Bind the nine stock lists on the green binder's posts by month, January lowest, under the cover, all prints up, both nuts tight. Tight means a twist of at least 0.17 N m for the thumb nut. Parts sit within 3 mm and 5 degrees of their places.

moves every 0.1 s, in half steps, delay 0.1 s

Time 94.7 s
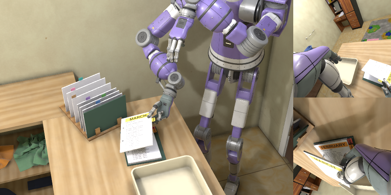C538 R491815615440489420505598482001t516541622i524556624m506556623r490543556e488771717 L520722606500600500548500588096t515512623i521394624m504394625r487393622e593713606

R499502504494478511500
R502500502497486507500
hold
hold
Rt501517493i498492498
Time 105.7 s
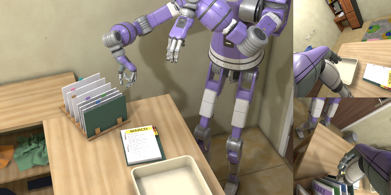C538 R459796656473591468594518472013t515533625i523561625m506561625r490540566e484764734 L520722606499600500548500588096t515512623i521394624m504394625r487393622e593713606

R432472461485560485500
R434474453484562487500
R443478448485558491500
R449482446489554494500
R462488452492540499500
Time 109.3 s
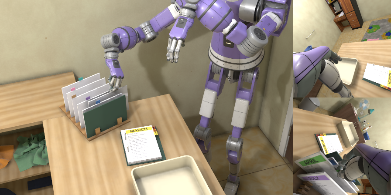C538 R449796647464590475558500418000t515542624i524554625m506554625r490541558e490772734 L520722606500600500548500588096t515512623i521394624m504394625r487393622e593713606

Rt500499500i500501500m500501500
Rt500499500i500502500m500502500
R500498500t500498500i500503500m500503500
R500494500t500493500i500506500m500506500r500500501
R502482500t500490500i500509500m500508500r500500503
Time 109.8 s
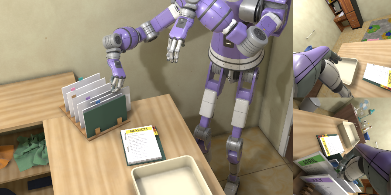C538 R450797647464590475558500418003t515539625i524557625m506557625r490540560e490772734 L520722606499600500548500588096t515512623i521394624m504394625r487393622e593713606

R506472503i500506501r500500505
R520478514497500504500
R534490523495500507500i500501500r500500503
R543500529494500509500
R540500526495500507500r500500501
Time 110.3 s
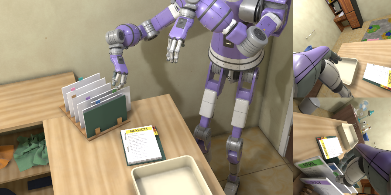C538 R455793650461588473558500418019t515530624i524564625m506564626r490540565e494773741 L520722606500600500548500588096t515512623i521394624m504394625r487393622e593713606

R524500515
R507500505
hold
R500502500
hold
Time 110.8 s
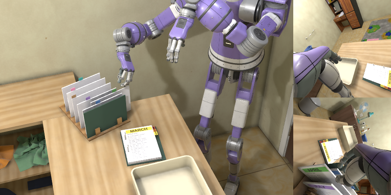C538 R459793653459587471558500418020t515530625i524564625m506564626r490540566e496774745 L520722606500600500548500588096t515512623i521394624m504394625r487393622e593713606

hold
hold
R500502498
hold
hold
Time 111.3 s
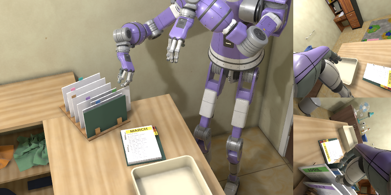C538 R459793653459587471558500418020t515530625i524564625m506564626r490540566e496774744 L520722606500600500548500588096t515512623i521394624m504394625r487393622e593713606

hold
R500514500t500503500i500499500m500497500
R498530500t500503499m500498499
R498540500500500502500t501510497i499496499m500495498r500500498
R500542500t500501500i500499500m500499500r500500501
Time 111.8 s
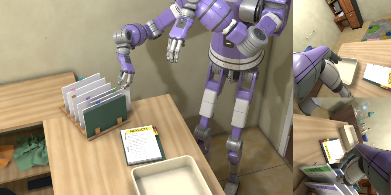C538 R459797653459587471558500418016t515532624i524563625m506562625r490540566e498776745 L520722606500600500548500588096t515512623i521394624m504394625r487393622e593713606

R502542500t500506498i499498499m500497499r500500499
R500536500t501511497i499495499m500494498r500500497
R500522500t500497501i500500501m500501501r500500501
Rt500498501i500501501m500500501r500500501
Rt499490503i501502501m500504502r500500502
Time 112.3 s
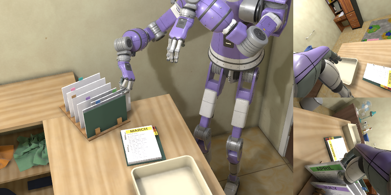C538 R459805653459586471558500418006t516538623i523560625m506559625r490540565e500778745 L520722606500600500548500588096t515512623i521394624m504394625r487393622e593713606

Rt499498501i501498500m500498500r500500501
Rt500502501i501496500m500495500
Rt500506500i500495500
Ri500495500m500495500
Rt500505500i500495500m500495500
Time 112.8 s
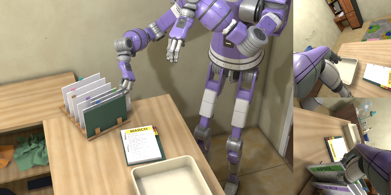C538 R459805653459586471558500418004t515537625i524557625m506555625r490540566e500778745 L520722606500600500548500588096t515512623i521394624m504394625r487393622e593713606

Rt500500499i500495500m500500499
Rt500503499i499499500m500499499
Rt501511496i499497498m499495497r500500499
Rt502520493i498493497m499491497r500500497
Rt503524491i498490496m499489495
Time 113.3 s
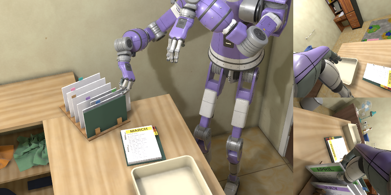C538 R459805653459586471558500418001t515538624i524554625m506554625r490540566e500778745 L520722606500600500548500588096t515512623i521394624m504394625r487393622e593713606

Rt502522491r500500497
Ri497490496m499489494r500500497
hold
Rr500500497
hold
Rr500501497
hold
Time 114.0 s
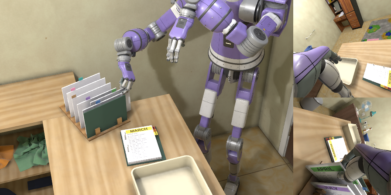C538 R459805653459586471558500418000t515540624i523554625m506554625r490541559e500778745 L520722606500600500548500588096t515512623i521394624m504394625r487393622e593713606

hold
R500498500r500501498
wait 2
Rr500501499
hold
R500486500e499500496
R500464500e491494496
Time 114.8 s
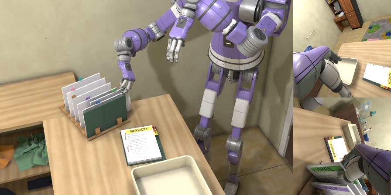C538 R459805653459586471558500418000t515540624i523554625m506554625r490543556e500778745 L520722606500600500548500588096t515512623i521394624m504394625r487393622e593713606

R498438500e478484496
R496416497502500500500e467472494
R493402493504500503500e454462483
R489394484507498507500e442452473
R484394475510498510500e434442461
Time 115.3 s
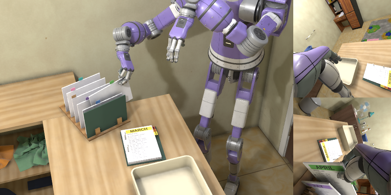C538 R458785652458586473558503419000t515540624i523554625m506554625r490543556e490770741 L520722606499600500548500588096t515512623i521394624m504394625r487393622e593713606

R481394470512496512500e434434451
R478394465513494515500e440428442
R477400459515490517500e446428429
R474406452516482521500e457430416
R476414445517474528500e469436405
